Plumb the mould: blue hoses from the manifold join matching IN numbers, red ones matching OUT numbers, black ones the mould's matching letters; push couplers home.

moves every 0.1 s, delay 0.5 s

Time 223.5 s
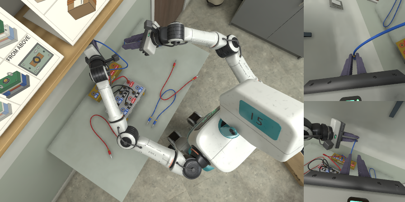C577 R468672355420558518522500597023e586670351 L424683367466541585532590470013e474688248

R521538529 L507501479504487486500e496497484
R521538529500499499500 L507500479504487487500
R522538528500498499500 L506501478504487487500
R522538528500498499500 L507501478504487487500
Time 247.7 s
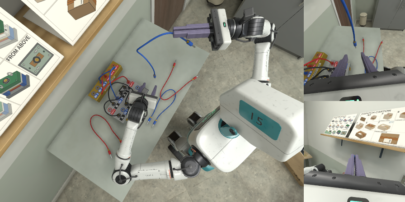C577 R518621334400500492492500600004e632671370 L497715318520569569597497475052e467704207

R501500500 L504500515
R502499500 L504500513
R502499500 L503500511
R502500499 L503499511
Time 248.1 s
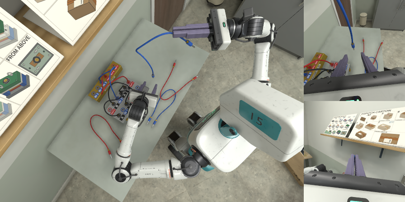C577 R517621334400500492492500600004e631671370 L498715321520569569597496475052e467704210

L503499511
L503500511
L503500510
R499499500 L502500508
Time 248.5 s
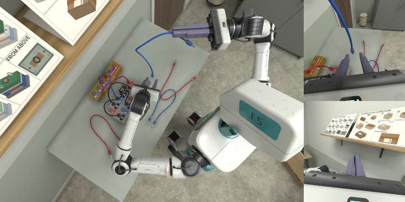C577 R517621334400500492492500600004e632671370 L500715327520569569597496475040e467704218

L501500505
R500500500
hold
hold
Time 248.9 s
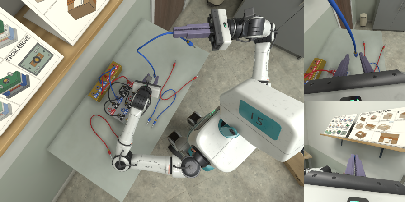C577 R518621334400500492492500600004e632671370 L502715332520569569597496475040e467704223

L500500500500500500460
hold
hold
hold
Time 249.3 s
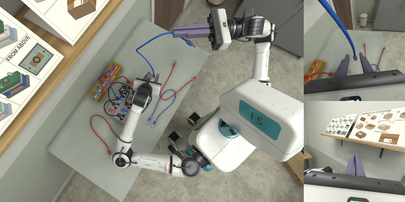C577 R518621334400500492492500600004e632671370 L502715335520569569597496475040e467704225

hold
hold
hold
hold
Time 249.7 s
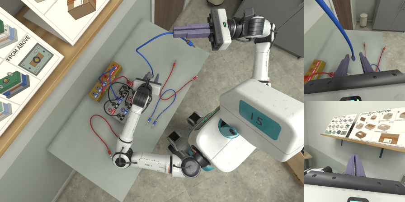C577 R518621334400500492492500600004e632671370 L502715335520569569597496475036e467704225

R499506502500498500500 L497501499500498500500
R499513504500495500500 L493502499500495500500
R499518506500492500500 L487505498499492501500
R499521507500490500500 L482507497499489501500
R498524508500489500500 L477508496499485501500
R498527508500488501500 L474509495498483501500
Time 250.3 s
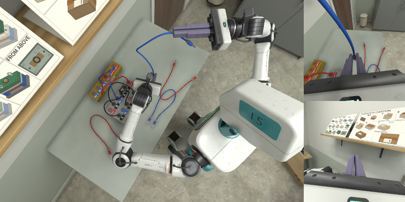C577 R518621334400500492492500600004e632671370 L502715335520569569597496475013e467704225

R499529510500487500500 L473510494498482501500
R499531511500486500500 L473510494498482501500
R498534510500485500500 L474511494498483501500
R498535511501485500500 L476513495499485501500
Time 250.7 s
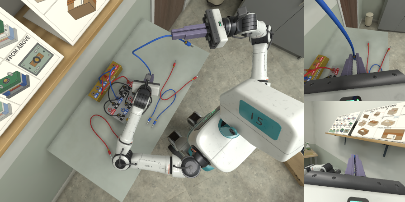C577 R517628337402500481481500598004e633679373 L497717334511570571599497487013e467704223

R499535511501485500500 L482518496499488501500
R499535511500485500500 L488524497499492501500
R499533511500485500500 L493526498499496500500e500507494
R500529509501487500500 L497525499
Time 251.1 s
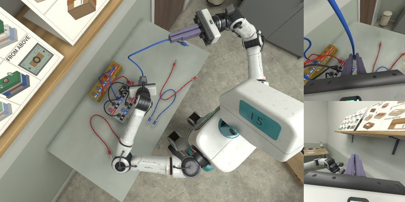C577 R517641341407500463463500593004e631694375 L485721331492572569599498514013e467703220

R500522507501490500500 L500519500
R500516505500493500500 L501512500
R500509503500496500500
R500503501 L500501500
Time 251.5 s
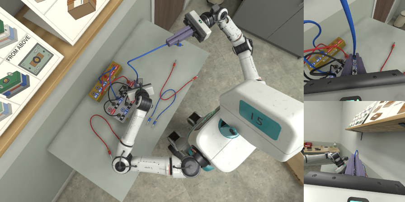C577 R516656346418500442442500582004e625708374 L477729329478573565595500532013e467706219

hold
hold
hold
hold
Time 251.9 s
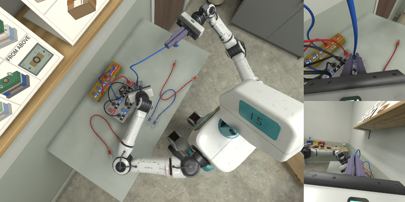C577 R516667349429499430430500571004e618713373 L476738329478573565595500533013e467708217

L500505498
L499510497
L498512499
L498512501
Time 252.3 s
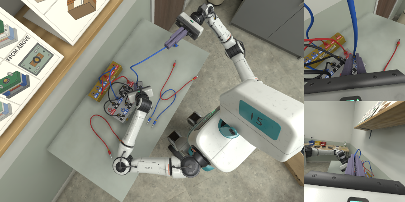C577 R516667349430500429429500570004e618713373 L476738329478573565595500533013e467709217

L499512502
L500510501
L500506500
hold
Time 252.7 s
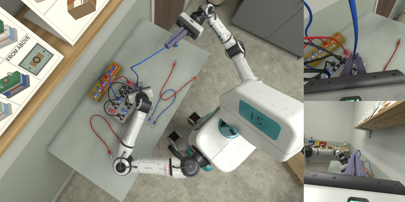C577 R516667349430500429429500570004e618713373 L476740328478573565595500532013e467709216

hold
L500508499
L500516498499500499500
L500524497496500498500
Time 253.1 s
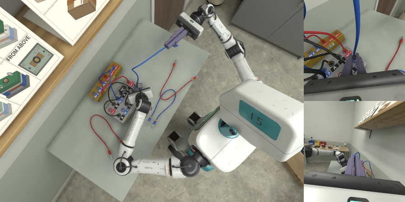C577 R516667349430500429429500570004e618713373 L476745329478573565595500532013e467712216

L500529496494499498500
L499535496493499497500
L499534495493500497500
L499533495
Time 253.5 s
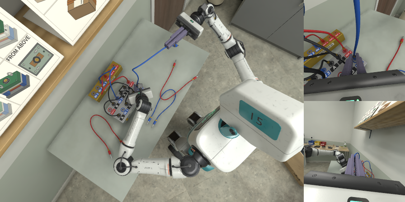C577 R516667349430500429429500570004e618713373 L476746329478573565595500532013e467712215

hold
hold
hold
L500516497496499499500
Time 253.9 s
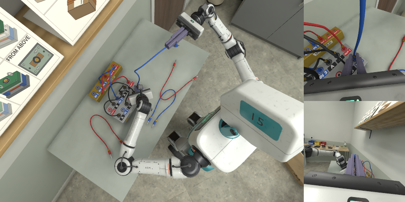C577 R517667349430500429429500570004e618713373 L476751329478573565595500533013e468714215

L500502499500499500500e499495498
L500498500500500500500e499496498
hold
hold
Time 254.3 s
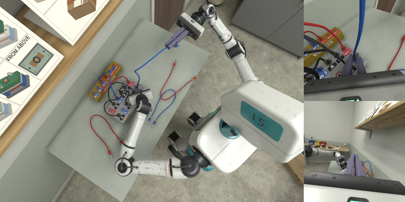C577 R517667349430500429429499570004e618713373 L476751329478573565595500532013e468715215

hold
hold
hold
L500497500
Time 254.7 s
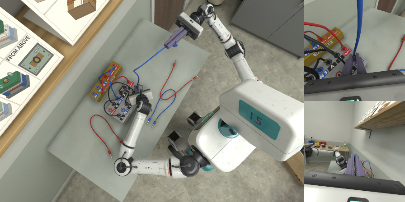C577 R516668350430500429429500570004e618713373 L476751329478573565595500532013e468714214

L500496500
hold
hold
L500496500501500501512
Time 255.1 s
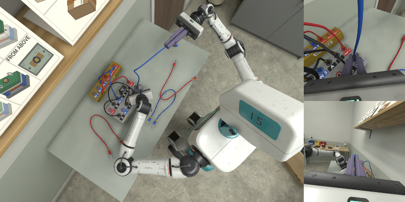C577 R516667350430500429429500570004e618713373 L476751329478573565595500532013e468714214

hold
hold
hold
L501501497
L502497495
